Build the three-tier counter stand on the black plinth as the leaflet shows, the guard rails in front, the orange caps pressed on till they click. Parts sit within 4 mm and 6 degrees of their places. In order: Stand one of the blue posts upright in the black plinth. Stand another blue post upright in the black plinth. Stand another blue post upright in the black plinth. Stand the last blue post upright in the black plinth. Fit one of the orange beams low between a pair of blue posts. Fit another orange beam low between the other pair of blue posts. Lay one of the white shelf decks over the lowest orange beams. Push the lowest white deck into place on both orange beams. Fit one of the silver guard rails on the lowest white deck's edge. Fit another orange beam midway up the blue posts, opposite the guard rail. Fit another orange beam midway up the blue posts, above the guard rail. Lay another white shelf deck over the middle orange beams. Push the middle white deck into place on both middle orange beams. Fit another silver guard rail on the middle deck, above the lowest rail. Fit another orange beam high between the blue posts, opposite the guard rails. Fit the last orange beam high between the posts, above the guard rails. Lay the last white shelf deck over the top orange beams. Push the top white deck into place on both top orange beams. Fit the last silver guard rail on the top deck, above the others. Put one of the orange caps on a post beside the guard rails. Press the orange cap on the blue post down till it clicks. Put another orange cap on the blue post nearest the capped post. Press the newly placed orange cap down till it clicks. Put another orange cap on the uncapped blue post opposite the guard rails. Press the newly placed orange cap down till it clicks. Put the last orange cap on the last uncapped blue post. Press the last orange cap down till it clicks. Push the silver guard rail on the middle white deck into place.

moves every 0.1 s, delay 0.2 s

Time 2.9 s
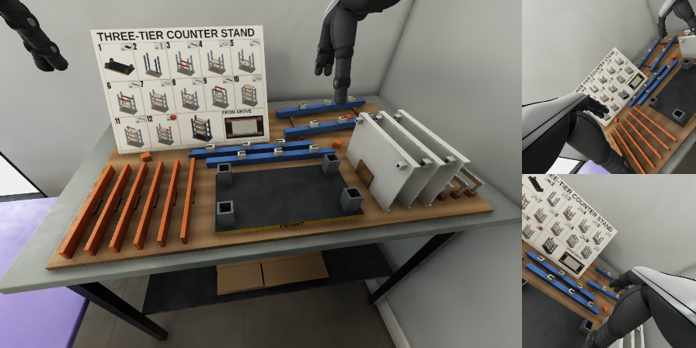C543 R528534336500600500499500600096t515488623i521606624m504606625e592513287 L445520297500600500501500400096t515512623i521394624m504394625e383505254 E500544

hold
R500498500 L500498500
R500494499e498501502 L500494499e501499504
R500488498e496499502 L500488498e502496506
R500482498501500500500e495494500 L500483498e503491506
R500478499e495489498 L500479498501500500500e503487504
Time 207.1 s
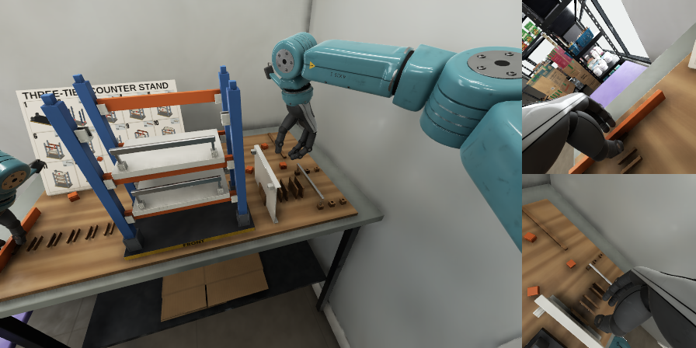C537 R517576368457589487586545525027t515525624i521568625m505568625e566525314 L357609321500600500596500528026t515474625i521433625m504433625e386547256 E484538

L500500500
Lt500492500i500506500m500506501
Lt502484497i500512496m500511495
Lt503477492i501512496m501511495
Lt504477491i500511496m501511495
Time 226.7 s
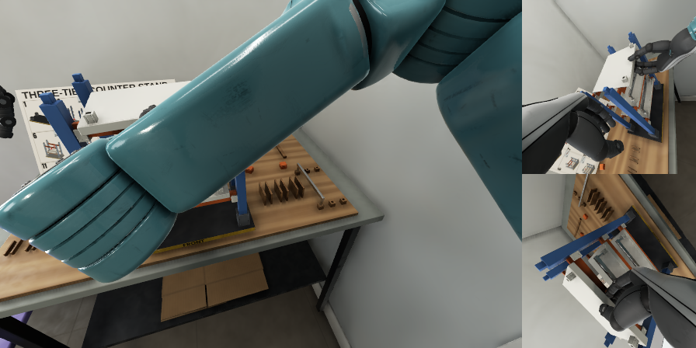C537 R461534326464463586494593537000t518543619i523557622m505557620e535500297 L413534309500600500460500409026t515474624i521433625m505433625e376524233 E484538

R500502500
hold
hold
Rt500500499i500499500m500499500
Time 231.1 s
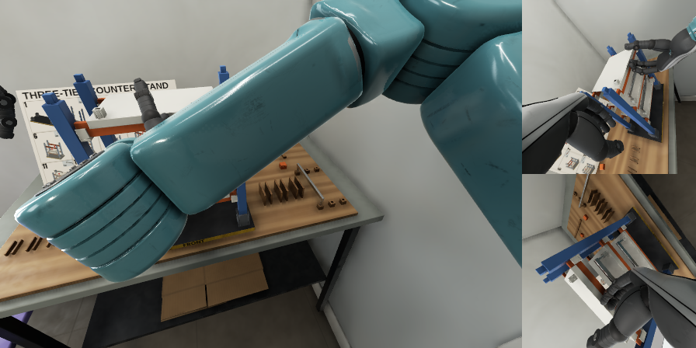C537 R462535326465463586494593537044t511498625i523556623m505557620e537506302 L413534309500600500460500409026t515474624i521433625m505433625e376524233 E484538

R503500490
R502500494
hold
hold
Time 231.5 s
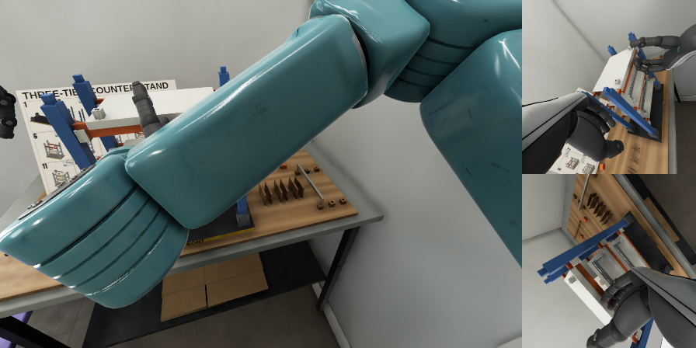C537 R463535322464463586494593537044t511498625i523556623m505557620e536506302 L413534309500600500460500409026t515474624i521433625m505433625e376524233 E484538

hold
R502500494t504502500i498508503m499507506
R503500487t504508500
R505500483t503510500m499506504
R506501483500500498500t501510500e495495494
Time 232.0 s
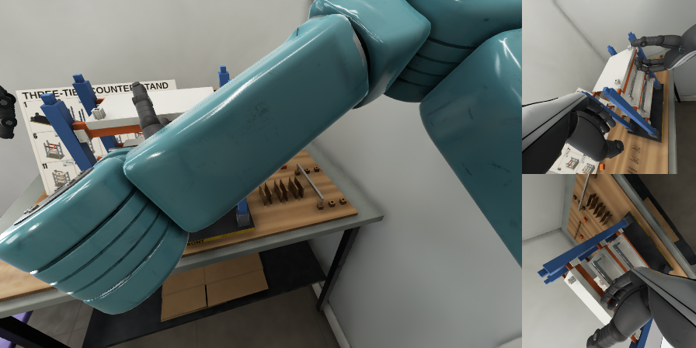C537 R464535321465463586494593537045t512498625i523558624m505559621e536505301 L413534309500600500460500409026t515474624i521433625m505433625e376524233 E484538

R512506492500502493500t500512500e500494496
R519512503499503486500t500514500
R531518513497503480500t500515500
R541523517495502475500t500511500
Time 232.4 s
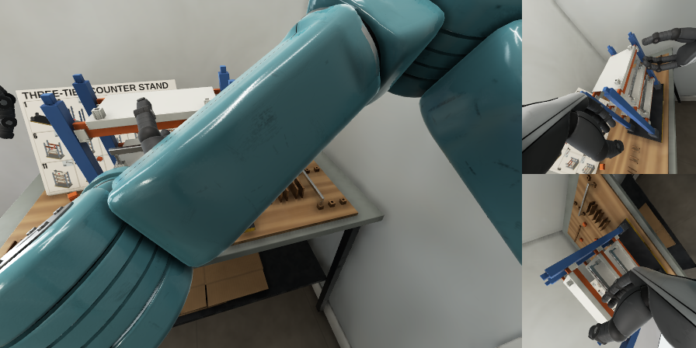C537 R467536315464465586499593537038t515511625i521564626m504564625e535504300 L413534309500600500460500409026t515474624i521433625m505433625e376524233 E484538

R544523518494501472500t501506499i500496499m500498499
R541521518493500471500t500503500i500501500m500500499
R537518518492499472500t500504499i500499499m500499499e532496502
R535517518491498472500t501512497i500494498m500497499e532496501
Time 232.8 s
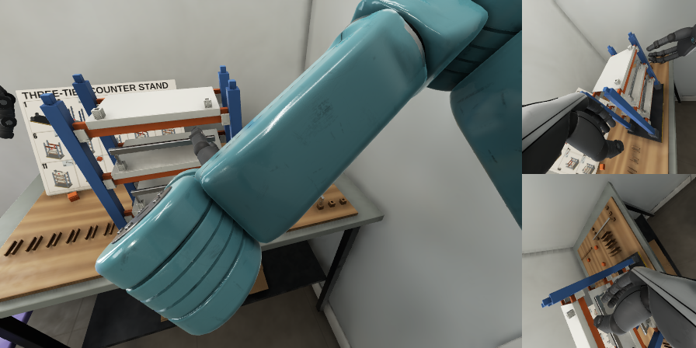C537 R482546322457484589531589532023t515525625i521563625m504564625e546503303 L413534309500600500460500409026t515474624i521433625m505433625e376524233 E484538

R534515518489497472500t500502500i500499500m500501501e531497499
R532515518488497473500t500507498i500496499m500499500
R530514519488497474500t499496501i500505501m500502501
R528514519487496474500
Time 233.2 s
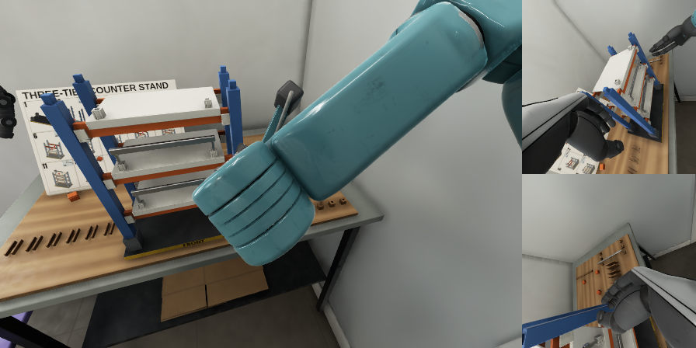C537 R497554329453514587565573523013t516533623i521559624m504562624e559502304 L413534309500600500460500409026t515474624i521433625m505433625e376524233 E484538

R528514520485496474500
R527514521484496475500t500498501
R526515523483495476500
R526516525482495477500
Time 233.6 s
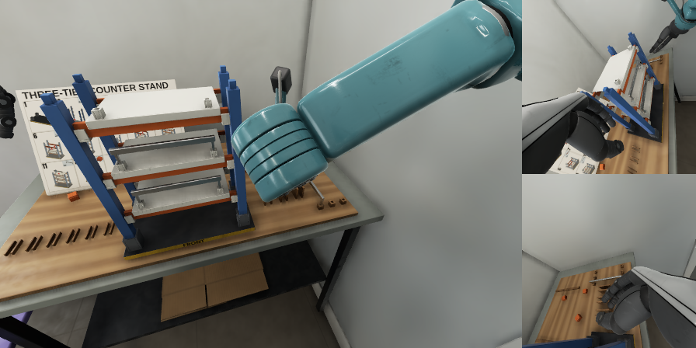C537 R510562337461547579587547515019t515530624i521564625m504564625e569503304 L413534309500600500460500409026t515474624i521433625m505433625e376524233 E484538

R526518527480495478500
R525519529479494480500
R524521532478493482500
R524525535477493484500e493514509
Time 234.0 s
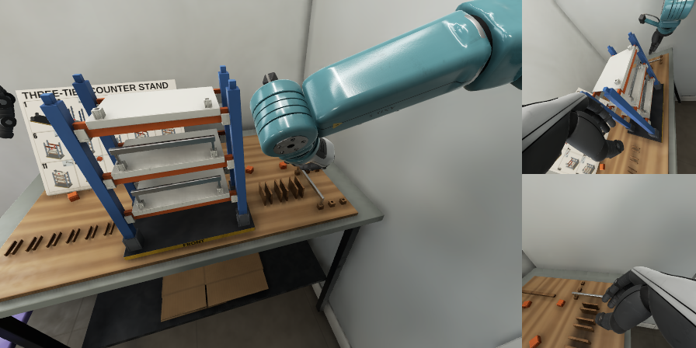C537 R522570347477577559597519513020t515529624i521564625m504564625e573506305 L413534309500600500460500409026t515474624i521433625m505433625e376524233 E484538

R522530539475492487500
R519533542475492489500
R514536538477493492500
R509536531481494495500
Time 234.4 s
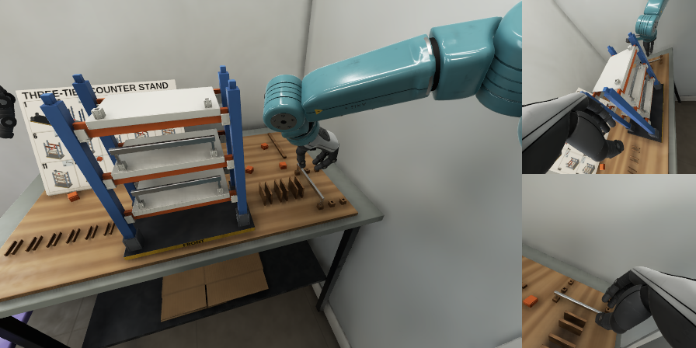C537 R532581361493596527598502519020t515529624i521564625m504564625e571513310 L413534309500600500460500409026t515474624i521433625m505433625e376524233 E484538

R504528519490496498500
R500519508497498499500
R499509502
hold
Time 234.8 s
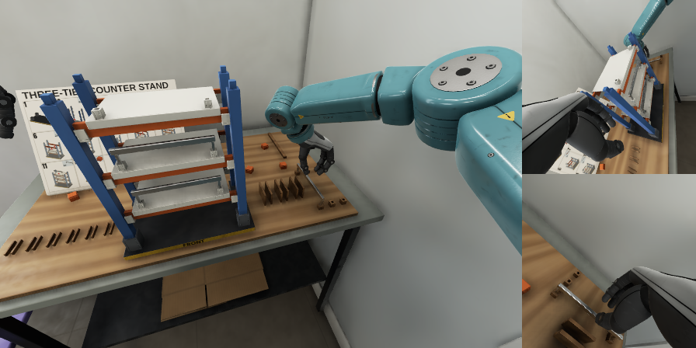C537 R537595373500600500596500527020t515529624i521564625m504564625e561527315 L413534309500600500460500409026t515474624i521433625m505433625e376524233 E484538

hold
hold
R499506500t500501500i500499500m500499500
R499512499501499501500t501505499i500498500
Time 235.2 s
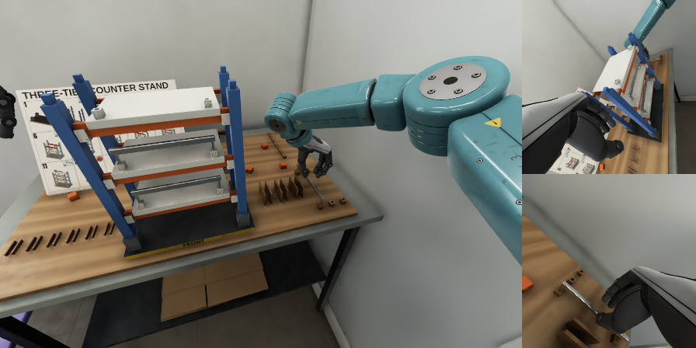C537 R537598373500600500596500527020t515529624i521564625m504564625e560528315 L413534309500600500460500409026t515474624i521433625m505433625e376524233 E484538

R499515499t500501500i500499500e504510502
R500513500e503511502
R500509500e501509502
hold
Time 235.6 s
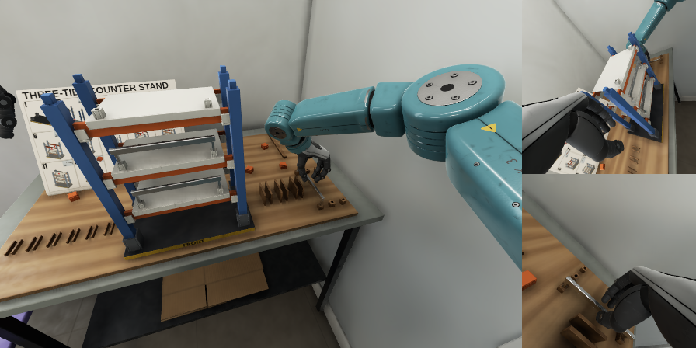C537 R537602373500600501596500528017t515531624i521563625m504563625e561530316 L413534309500600500460500409026t515474624i521433625m505433625e376524233 E484538

hold
hold
Rt502514498i500488496m500489495
Rt504523491
Rt504523491i500489496m501489495
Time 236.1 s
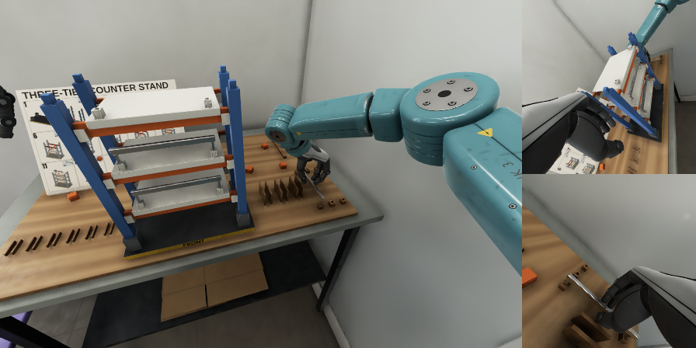C537 R537604373500600501596500528018t515531624i521563625m504563625e561533316 L413534309500600500460500409026t515474624i521433625m505433625e376524233 E484538

Rt504522489i500489495m501490494
Rt503522489
Rt502522489
hold
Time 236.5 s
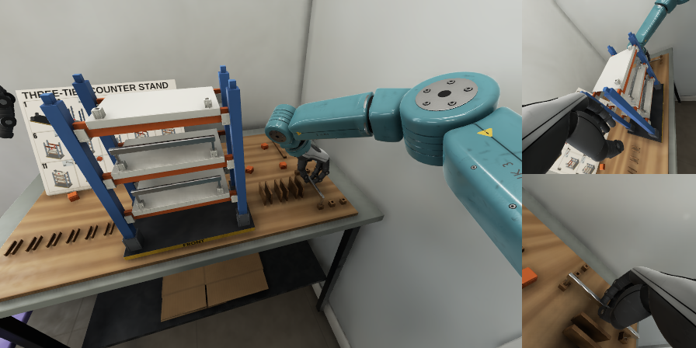C537 R537604373500600501596500528002t517540622i522556623m505556622e561533316 L413534309500600500460500409026t515474624i521433625m505433625e376524233 E484538

hold
hold
R500493500
R500485500500499500500
R499477499500498500500
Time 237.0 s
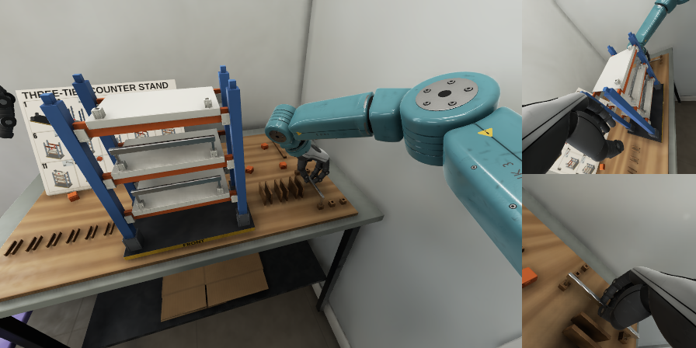C537 R537604373500600501596500528001t517540622i523556623m505556622e561532316 L413534309500600500460500409026t515474624i521433625m505433625e376524233 E484538

R498471497501496501500
R495462492502492502500
R491454486503488503500
R486447482504485504500
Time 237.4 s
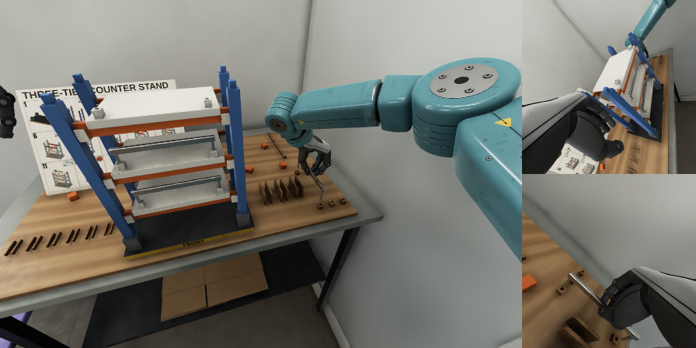C537 R536595372499600501595500531001t517540622i523556623m505556621e564527315 L413534309500600500460500409026t515474624i521433625m505433625e376524233 E484538

R483444479503484504500
R480444478503483503500
R479445478503483503500
R477445478502482503500
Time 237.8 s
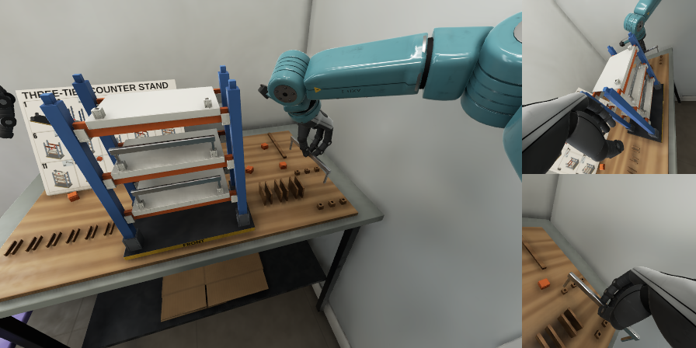C537 R531573366493600506587503550001t517540622i523556623m505556621e572514310 L413534309500600500460500409026t515474624i521433625m505433625e376524233 E484538

R475446478502481503500e504476484
R473447479501480503500e501477484
R470449479500479503500e496480486
R467451479500479502500
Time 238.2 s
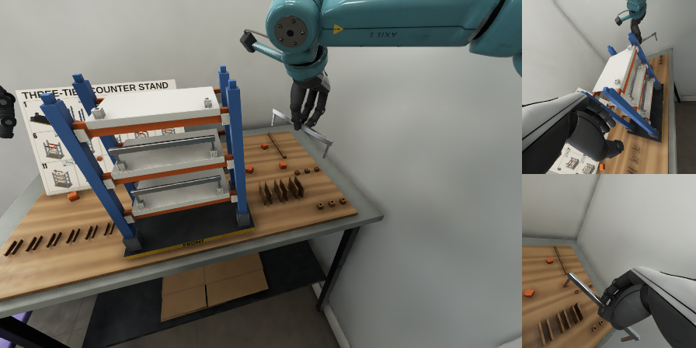C537 R519547355486599507567504574001t517540622i523556623m505556621e575501301 L413534309500600500460500409026t515474624i521433625m505433625e376524233 E484538

R463454479500478502500
R459457478499477501500
R456462477499476499500
R451469476501475498500
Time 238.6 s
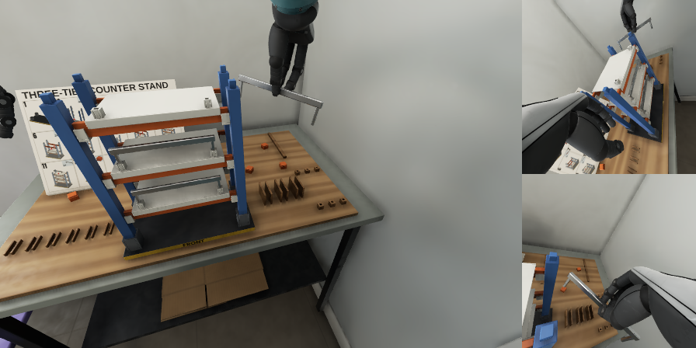C537 R505527346482598502540506591001t517540622i523556623m505556621e569495297 L413534309500600500460500409026t515474624i521433625m505433625e376524233 E484538

R447476476503473497500
R443485476505473496500
R442494477506473495500e463497493
R446505483507475495500e466500495
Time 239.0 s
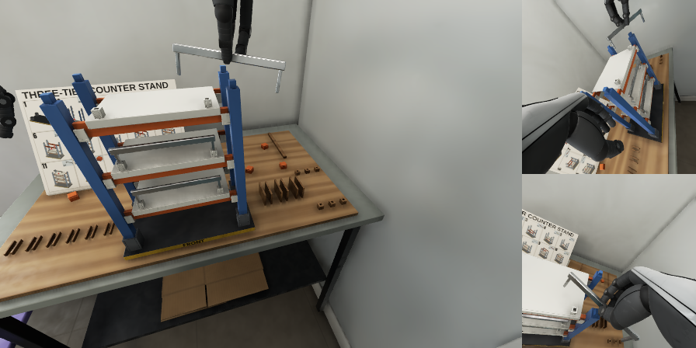C537 R487515336485599498509504600001t517540622i523556623m505556621e559492295 L413534309500600500460500409026t515474624i521433625m505433625e376524233 E484538

R454512490506479496500
R469514499505485497500
R484511506504490498500
R495506505
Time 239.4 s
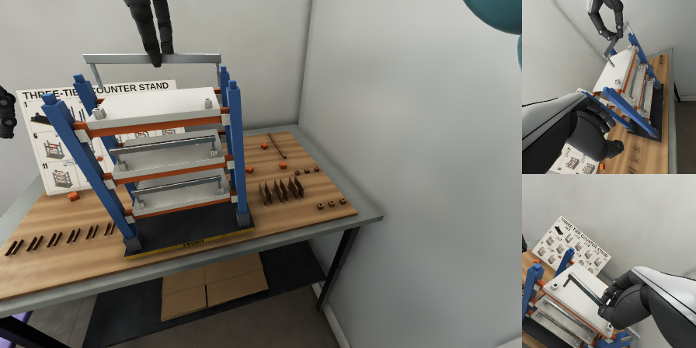C537 R464516329493600503473495596001t517540622i523556623m505556621e544492293 L413534309500600500460500409026t515474624i521433625m505433625e376524233 E484538

R499502502
hold
hold
R501502501498501500500
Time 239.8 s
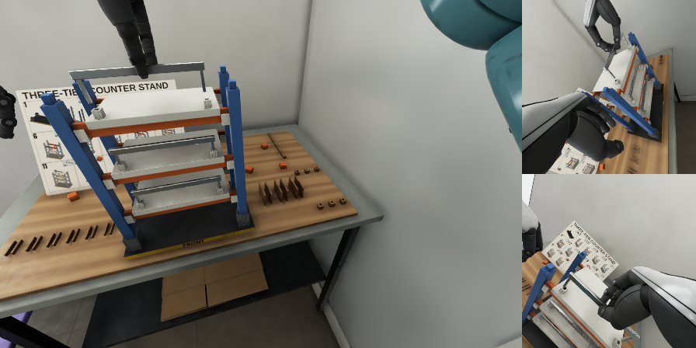C537 R460519331495600506464493593001t517540622i523556623m505556621e541494294 L413534309500600500460500409026t515474624i521433625m505433625e376524233 E484538

R501503502497501500500
R501504503497502500500
R501504503497502500500
R501505502
